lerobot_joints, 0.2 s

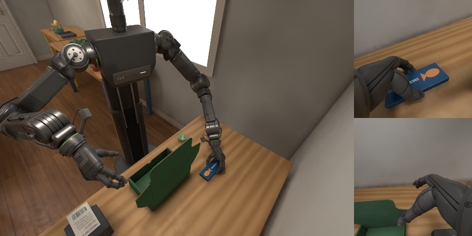R joints 34 60 -22 111 69 -58 58, 553 -245 1152, 13 66 -74, 98 -20 0, 81, tips 13 -11 103, 20 89 104, 5 90 105, -8 34 56, -18 33 51. L joints 33 34 -57 71 35 -28 59, 585 174 817, 8 -45 -89, -98 -17 0, 51, tips 13 -7 105, 20 -70 106, 5 -71 105, -8 -34 50, -18 -33 45. Torso joints 838. Base. Camera 853 -274 1563, -60 46 -65, 59 81 3
{"right_j1.pos": 33.5, "right_j2.pos": 60.0, "right_j3.pos": -22.4, "right_j4.pos": 111.1, "right_j5.pos": 69.4, "right_j6.pos": -58.0, "right_j7.pos": 58.2, "right_grip.pos": 100, "right_thumb_x.pos": 12.6, "right_thumb_y.pos": -10.6, "right_thumb_z.pos": 103.2, "right_index_x.pos": 19.8, "right_index_y.pos": 88.9, "right_index_z.pos": 104.3, "right_middle_x.pos": 5.2, "right_middle_y.pos": 89.6, "right_middle_z.pos": 105.3, "right_ring_x.pos": -8.5, "right_ring_y.pos": 33.7, "right_ring_z.pos": 55.6, "right_little_x.pos": -18.3, "right_little_y.pos": 33.0, "right_little_z.pos": 50.5, "left_j1.pos": 32.8, "left_j2.pos": 34.3, "left_j3.pos": -57.2, "left_j4.pos": 71.2, "left_j5.pos": 34.8, "left_j6.pos": -27.6, "left_j7.pos": 59.1, "left_grip.pos": 63, "left_thumb_x.pos": 12.5, "left_thumb_y.pos": -7.1, "left_thumb_z.pos": 104.6, "left_index_x.pos": 19.6, "left_index_y.pos": -70.3, "left_index_z.pos": 105.6, "left_middle_x.pos": 5.1, "left_middle_y.pos": -70.5, "left_middle_z.pos": 105.1, "left_ring_x.pos": -7.9, "left_ring_y.pos": -33.9, "left_ring_z.pos": 50.1, "left_little_x.pos": -17.6, "left_little_y.pos": -32.9, "left_little_z.pos": 45.2, "t1.pos": 838.3, "forward.pos": 0.0, "left.pos": 0.0, "turn_left.pos": 0.0}

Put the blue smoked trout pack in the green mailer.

{"right_j1.pos": 33.6, "right_j2.pos": 60.1, "right_j3.pos": -22.4, "right_j4.pos": 111.1, "right_j5.pos": 69.4, "right_j6.pos": -58.0, "right_j7.pos": 58.2, "right_grip.pos": 100, "right_thumb_x.pos": 12.5, "right_thumb_y.pos": -10.3, "right_thumb_z.pos": 103.3, "right_index_x.pos": 19.9, "right_index_y.pos": 89.0, "right_index_z.pos": 104.3, "right_middle_x.pos": 4.8, "right_middle_y.pos": 89.6, "right_middle_z.pos": 105.3, "right_ring_x.pos": -8.8, "right_ring_y.pos": 33.7, "right_ring_z.pos": 56.0, "right_little_x.pos": -18.2, "right_little_y.pos": 33.0, "right_little_z.pos": 50.5, "left_j1.pos": 32.8, "left_j2.pos": 35.3, "left_j3.pos": -56.9, "left_j4.pos": 72.9, "left_j5.pos": 34.9, "left_j6.pos": -28.6, "left_j7.pos": 59.4, "left_grip.pos": 45, "left_thumb_x.pos": 13.0, "left_thumb_y.pos": -22.7, "left_thumb_z.pos": 103.2, "left_index_x.pos": 19.2, "left_index_y.pos": -61.6, "left_index_z.pos": 104.9, "left_middle_x.pos": 5.0, "left_middle_y.pos": -63.2, "left_middle_z.pos": 104.1, "left_ring_x.pos": -7.9, "left_ring_y.pos": -33.9, "left_ring_z.pos": 48.4, "left_little_x.pos": -17.6, "left_little_y.pos": -33.9, "left_little_z.pos": 43.5, "t1.pos": 838.3, "forward.pos": 0.0, "left.pos": -0.2, "turn_left.pos": 0.0}
